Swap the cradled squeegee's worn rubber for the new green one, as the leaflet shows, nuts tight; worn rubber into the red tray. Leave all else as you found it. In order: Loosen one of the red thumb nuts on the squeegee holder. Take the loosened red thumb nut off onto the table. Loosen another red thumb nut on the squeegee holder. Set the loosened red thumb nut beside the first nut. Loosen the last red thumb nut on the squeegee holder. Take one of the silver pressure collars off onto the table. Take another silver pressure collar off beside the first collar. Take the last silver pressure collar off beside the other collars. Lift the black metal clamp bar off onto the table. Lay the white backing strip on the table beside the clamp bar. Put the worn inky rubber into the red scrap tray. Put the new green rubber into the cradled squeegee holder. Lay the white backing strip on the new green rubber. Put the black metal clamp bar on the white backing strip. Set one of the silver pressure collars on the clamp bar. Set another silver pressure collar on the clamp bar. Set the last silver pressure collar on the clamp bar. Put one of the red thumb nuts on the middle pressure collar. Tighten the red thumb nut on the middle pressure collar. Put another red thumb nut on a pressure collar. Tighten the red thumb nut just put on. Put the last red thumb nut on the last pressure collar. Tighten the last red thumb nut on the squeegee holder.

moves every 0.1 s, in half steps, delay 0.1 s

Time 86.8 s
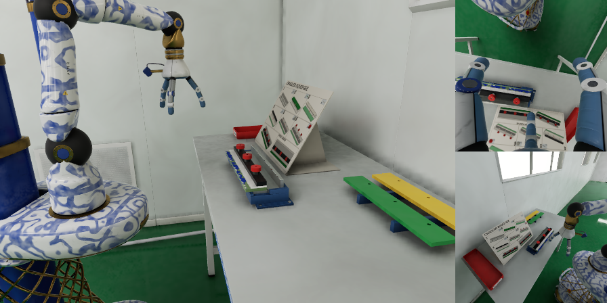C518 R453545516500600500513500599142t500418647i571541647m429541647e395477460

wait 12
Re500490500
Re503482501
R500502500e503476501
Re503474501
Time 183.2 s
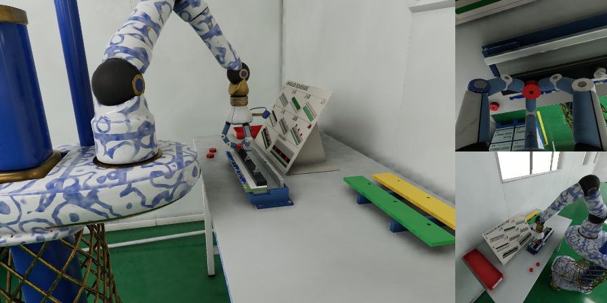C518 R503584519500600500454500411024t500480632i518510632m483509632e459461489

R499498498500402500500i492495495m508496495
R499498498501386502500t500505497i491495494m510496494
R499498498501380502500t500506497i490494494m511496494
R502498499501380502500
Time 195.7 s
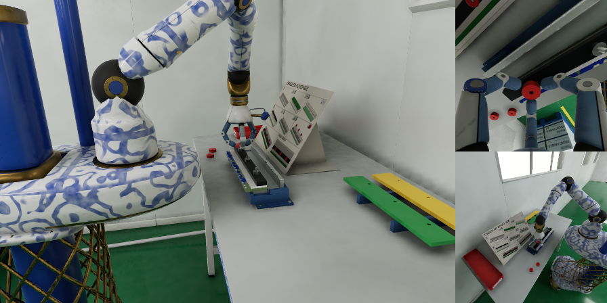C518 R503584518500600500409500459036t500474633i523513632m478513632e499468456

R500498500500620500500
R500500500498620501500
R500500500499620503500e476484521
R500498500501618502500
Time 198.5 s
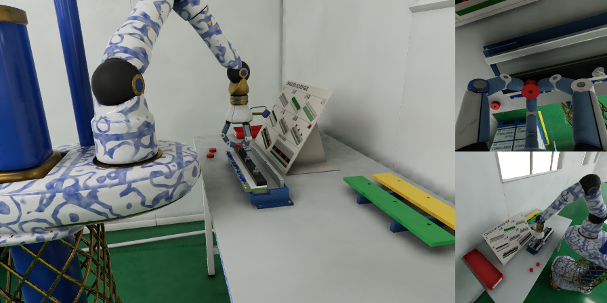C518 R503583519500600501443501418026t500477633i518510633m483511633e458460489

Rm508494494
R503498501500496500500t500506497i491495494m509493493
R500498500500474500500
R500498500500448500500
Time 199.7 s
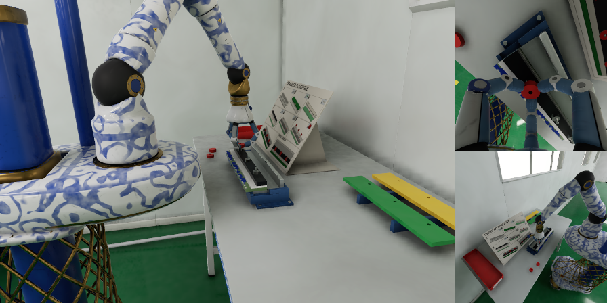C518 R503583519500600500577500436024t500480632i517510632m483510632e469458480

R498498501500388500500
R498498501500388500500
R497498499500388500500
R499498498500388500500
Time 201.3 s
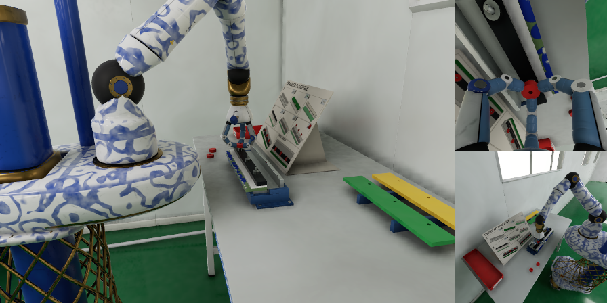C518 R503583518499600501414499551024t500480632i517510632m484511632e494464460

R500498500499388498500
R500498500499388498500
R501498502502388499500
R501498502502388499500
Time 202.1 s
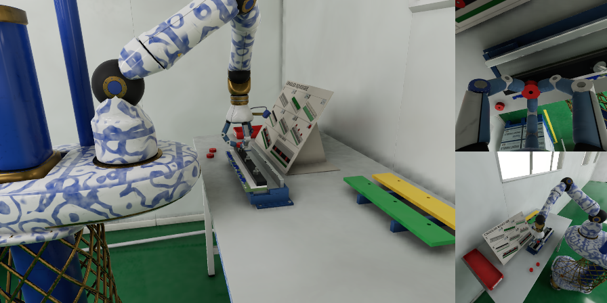C518 R503583518499600500455500411024t500480632i517510632m484512632e505474451

R498500501499462498500
hold
Rt500504498i492496496m508495495
Ri493496496m507496495
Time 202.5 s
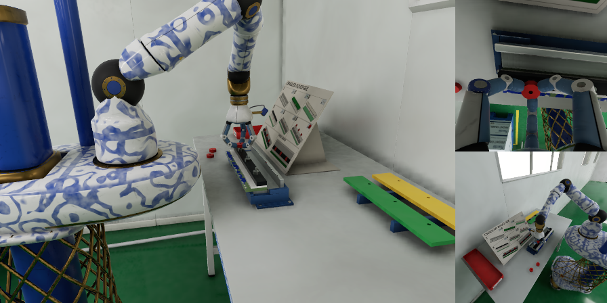C518 R503583518500600500477500403024t500480632i517510632m484512632e506475451

Rt500505497i492495495m509495494
R500496500t500503498i494497497m506496496
R499492498
R499490498
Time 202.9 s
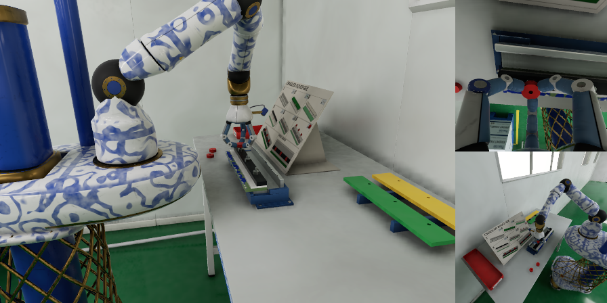C518 R503583518500600500477500403024t500479632i517510632m484511632e505474450

R500492500
hold
R500498500
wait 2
R500486500501502502500
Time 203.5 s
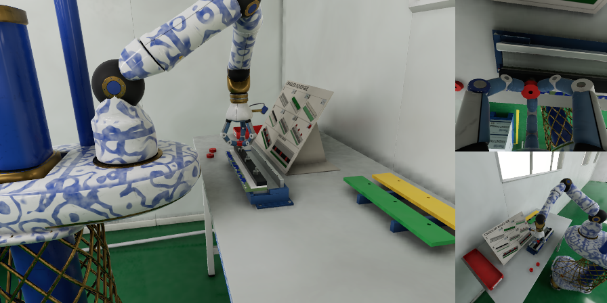C518 R503582518500600500477500403024t500479632i517510632m484511632e505474450

R499476504501510502500
R490472527500534500500
R479476554500560500500
R473486569500580500500t500504498i493497496m507495496
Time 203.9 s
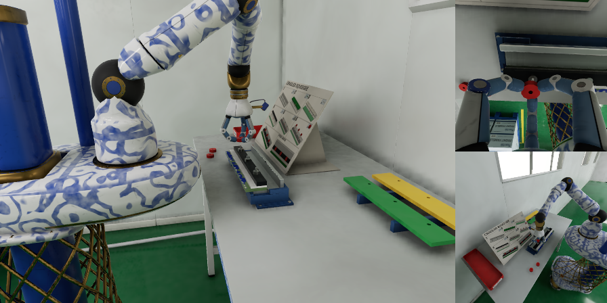C518 R502577522499600500460500408024t500479632i517510632m484511632e502471454

R472494571500592500500t500505498i492497496m508495495
R473498569500596500500t500506497i491496495m509494494
R474500566500596500500
R476504564500596500500
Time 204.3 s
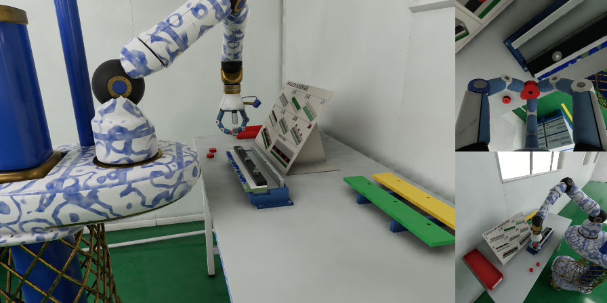C518 R496576537500600500412500453024t500479632i517510632m484511632e495471469

R477510561500598500500
R477520557500598500500
R478532552500596500500e474526554
R484548544500596500500
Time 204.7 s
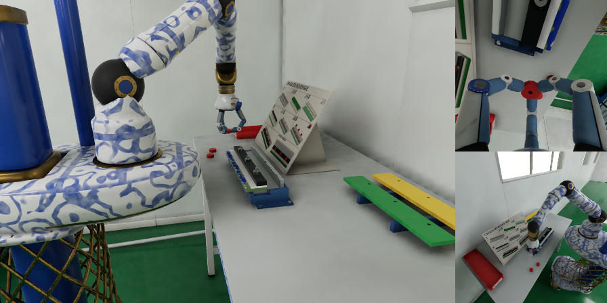C518 R491579549500600500402500522024t500479632i517510632m484511632e489475482

R488562532502596499500
R492570520502590499500
R494572508502578499500
R498558501500554500500
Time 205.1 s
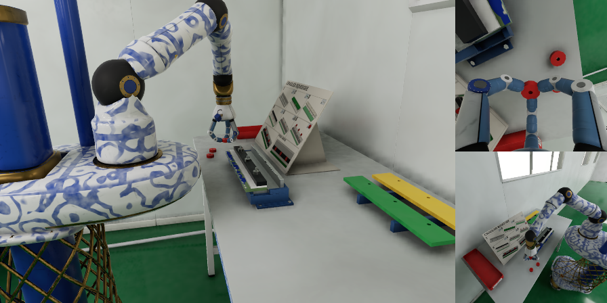C518 R489593556500600500438500578024t500479632i517510632m484511632e484482491

R500538500502532499500
R500516500502514499500
hold
hold
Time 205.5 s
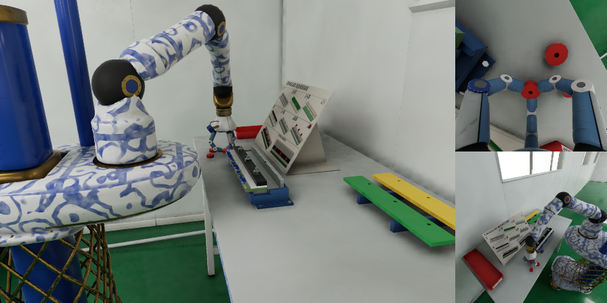C518 R489600556500600500455500590024t500479632i517510632m484511632e483485493

R502500499
hold
R500502500
R500504500
R500508500
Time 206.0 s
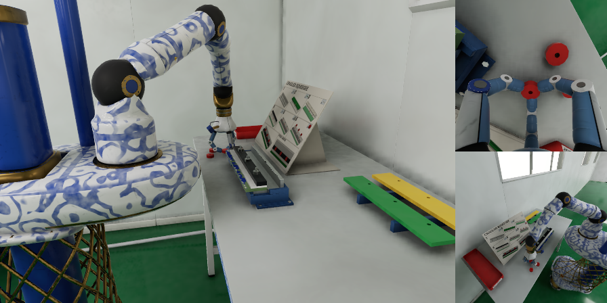C518 R489600556500600500455500589024t500479632i517510632m484511632e484485493

R500508500
R499510498
R499510498
R500510500
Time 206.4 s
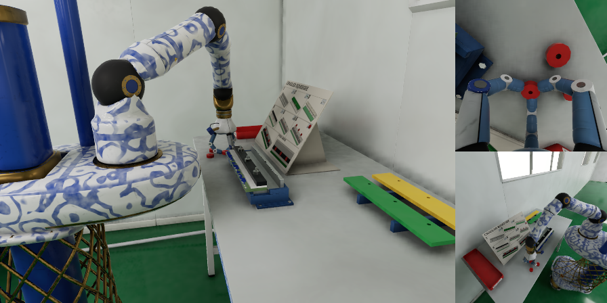C518 R489602556500600500455500589024t500479632i517510632m484511632e484486494

R500500500
hold
hold
hold
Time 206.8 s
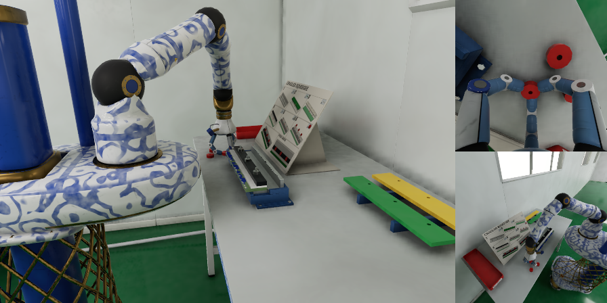C518 R489602556500600500455500589024t500479632i517510632m484511632e484486494

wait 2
R500500500500502500500t500505497i493496496m508496495
R500500500500506500500t500502499i497499498m503498498
R500500500500506500500t500499500i501500500m499500500
R500498500500506500500i501501500m499500500
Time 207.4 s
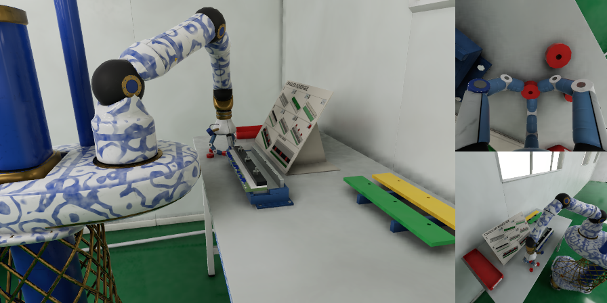C518 R489602556500600500458500591025t500479632i517510632m484511632e483486494

R500498500500506500500t500498500i502501500m498501500
R500496500500504500500t500497500i502501500m498501500
R500486500500502500500t500495500i505503500m495503500
R499472498500502500500t500495500i505503500m494503500
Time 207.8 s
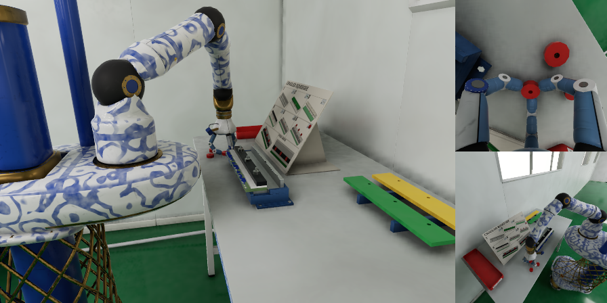C518 R489601556500600500461500592032t500475632i520512632m481513632e483485494

R499446498500504500500i505502500m495502500
R502422495500506500500t500503501i498499501m501498500
R509408478500510500500t500505500i497498499m504497499
R518410455500512500500t500503500i499499500m501499500
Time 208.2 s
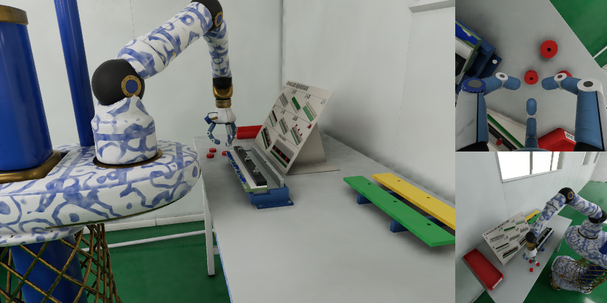C518 R489586554500600501465499594034t500475632i522513632m479513632e482475488

R526432429499514503500t500501500i499499500m501499500
R535460412499514503500t500503499i495497498m504497498
R539482399498514501500t500499500i499500500m501499500
R540494397498512501500t500503499i495497498m505497498
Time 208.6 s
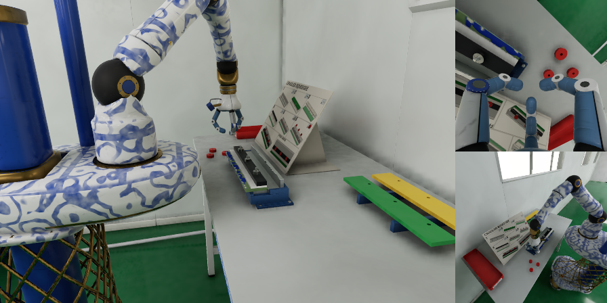C518 R496576536500600501475499597028t500478632i519511631m481511631e482462474

R536504403498512501500t500499501i502501501m498501501
R532510417498510501500
R519516447
R508522476498502501500i501501501
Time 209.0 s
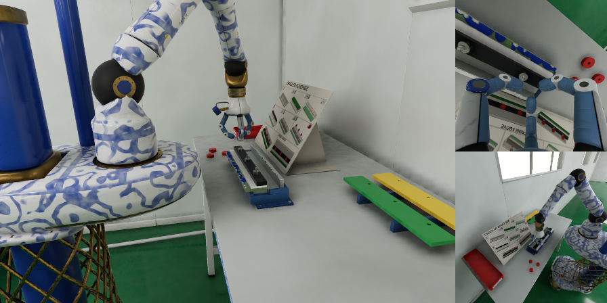C518 R503578520500600501481499598030t500477632i520511632m480512632e484458465

R502516493
R500506500
hold
hold
hold
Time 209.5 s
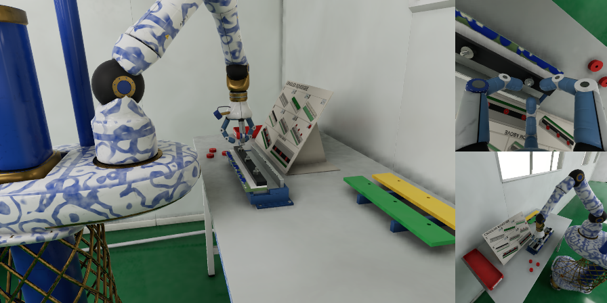C518 R503580519500600500481500598031t500477632i520512632m480512632e484459466

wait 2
R501502497
R501506497
R501508497
R499510498
R499510498
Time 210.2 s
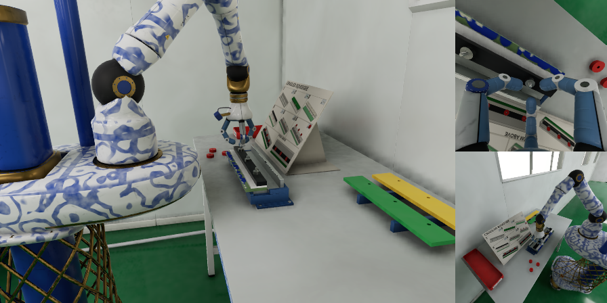C518 R503582518500600500481500598031t500477632i520512632m480512632e485459466

R501510497
R501510497
R501510497
R499510498
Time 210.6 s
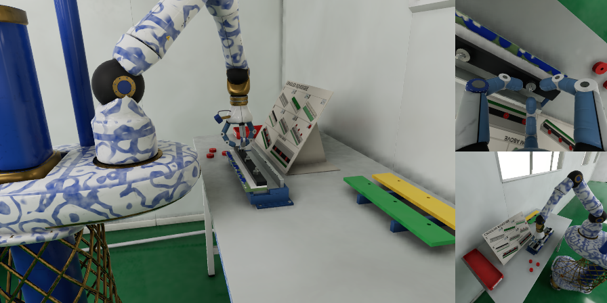C518 R503584518500600500481500598031t500477632i520512632m480512632e486461467

R500510500
R500510500
R500510500
R500510500
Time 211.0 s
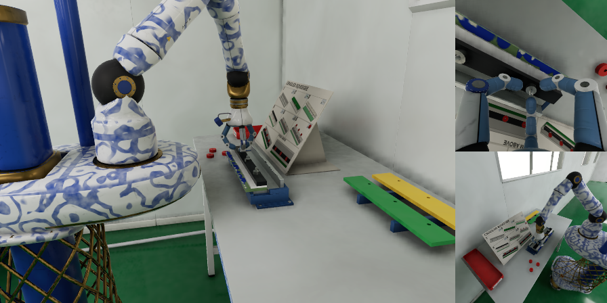C518 R503586518500600500482500598031t500477632i520512632m480512632e487462468

R500508500
R500500500
Rm500500501
Rt500499501
hold
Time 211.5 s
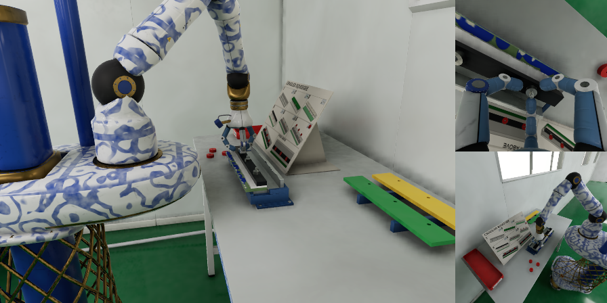C518 R503587518500600500482500598031t500477632i520512632m480512632e487462468

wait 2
R500498500t500501501i499499500m501499501
R500496500t500505500i496497500m504498500
hold
Rt500504500i496498500m505497500
Rt500503500i496498500m504497500
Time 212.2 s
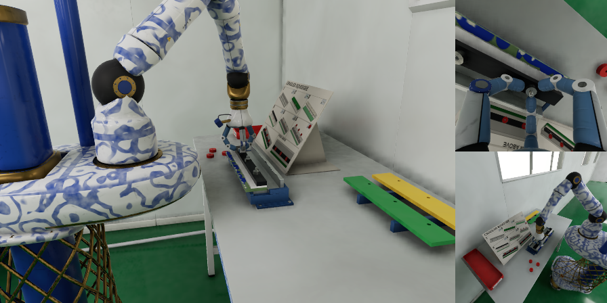C518 R503587518500600500481500598023t500481632i517510633m483510633e487462468

Rt500503500i496498500m504497500
Rt500504500i496498500m505497500
Rt500504500i496498500m500500499
Rt500502500i496497500
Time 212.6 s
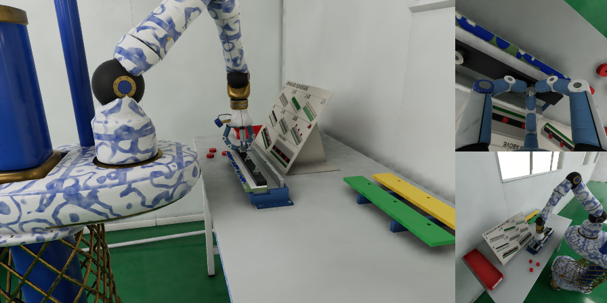C518 R503587518500600500481500598014t500485633i513508633m486508634e487462468

Rt500501498i498499498m504498497
Rt500503497i495497496m508495496
Ri495497495m510495495
R500498500m508496496
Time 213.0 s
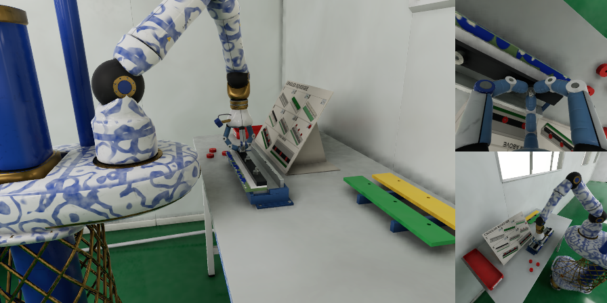C518 R503587518500600500481500598012t500486632i512506632m487507632e487462468

R499490498t500503498i494498496
R499480498m507496496
R499462498
R502452493m507495495
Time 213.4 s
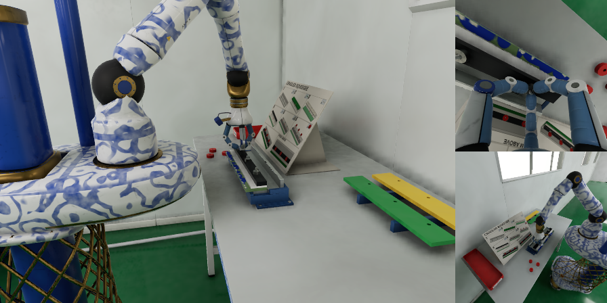C518 R503584518500600500481500598012t500486632i511506632m487508633e485459466

R507458466
R514472431t500504498i494498496m508495495
R520486406t500503498i495499497m507495495
R522494393
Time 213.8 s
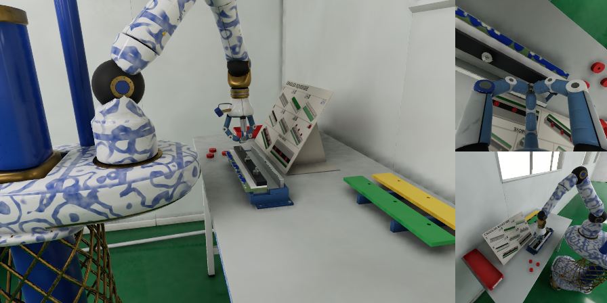C518 R505576508500600501481499598012t500486632i512506632m487507633e482453456

R522498388
R522498386
R522500386t500504497i494498496m508495494
R522500386t500503498i495499497m507495495
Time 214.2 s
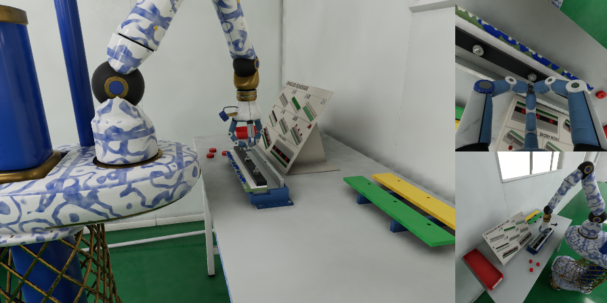C518 R510576485500600501481499598012t500486632i512506632m487507633e480448443

R522500386t500504498i494498497m508495495
R522498388t500505497i493498496m509494494
R524498388i492497495m510494493
R524500388
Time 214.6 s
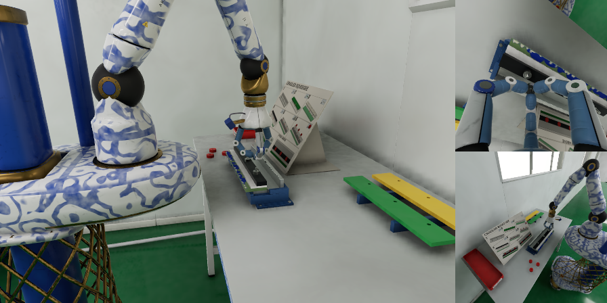C518 R515576461500600501481499598012t500486632i511506632m487507633e478446430

R522500386
R522500386
R522506388497500499500
R522518393
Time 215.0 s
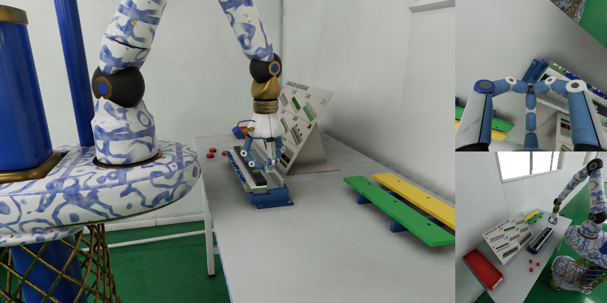C518 R520576437500600501481499598012t500486632i512506632m487507633e477447418

R518544407
R515572427
R509590459
R503590484
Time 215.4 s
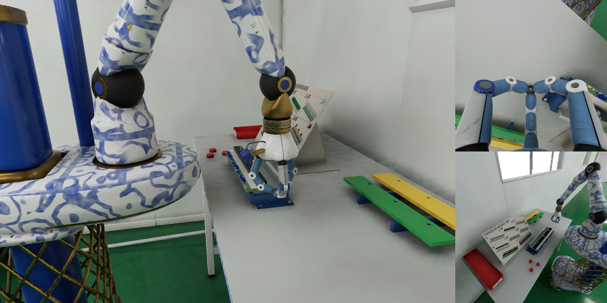C518 R523587418500600501481499598012t500486632i512506632m487507633e486455409

R499568498
R498542501
R499520503
R501506502i493499496m508494494
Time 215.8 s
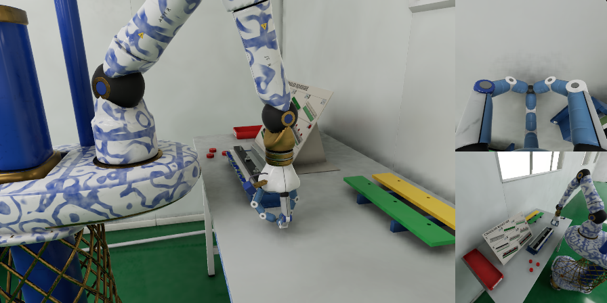C518 R523600417500600500482500598012t500486632i512506632m487507633e494462410

Rt500503498i495500497m507494495
hold
hold
hold
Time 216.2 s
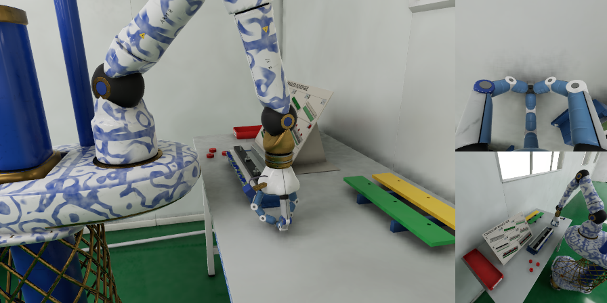C518 R523600417500600500481500598012t500485632i511507632m487506633e494462411

R501500502
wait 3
Rt500504497i496498498m507496495
R500502500
R500506500
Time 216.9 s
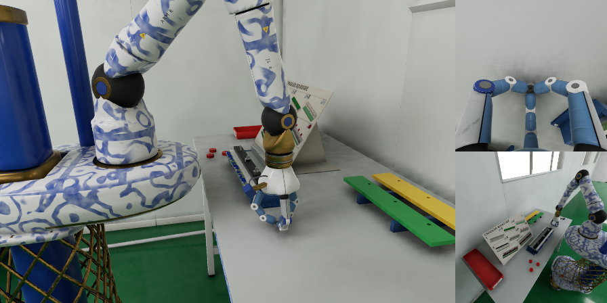C518 R524600418500600500481500598012t500485632i511507632m487506633e495462411

R500508500
R501510502
R499510503
R500498500
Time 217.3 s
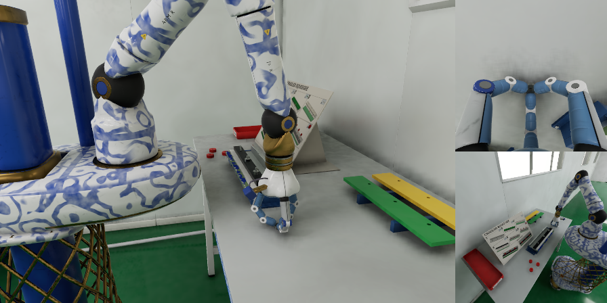C518 R524602418500600500481500598012t500485632i511507631m488506632e496463411

Rt500505497i496497497m507496495
hold
R498500501
hold
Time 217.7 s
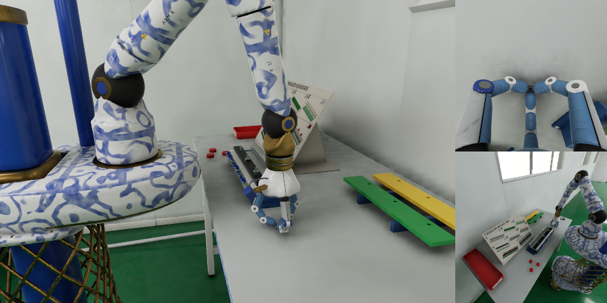C518 R524602418500600500481500598012t500485632i511507632m488506632e496463411

hold
R500500500500502500500t500504498i497497498m505497497
R500500500500504500500t500501499i499499499m502499499
R500500500500506500500t500499500i501500500m499500500
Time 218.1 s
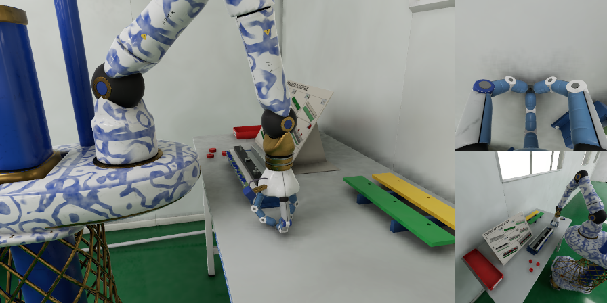C518 R524602418500600500483500599012t500485632i511507632m488506632e496463411

R500498500500506500500t500498500i501501500m499501500
R500498500500506500500t500498500i502502500m498501500
R499496498500506500500t500494500i506504500m494504500
R499486498t500493500i508504500m493505500
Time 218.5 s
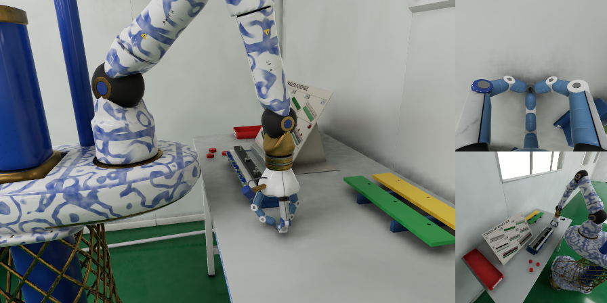C518 R524601418500600500487500599018t500482632i514509632m485507632e495463412

R500472500i506503501
R501446502t500498501
R498422507
R494410525501498502500
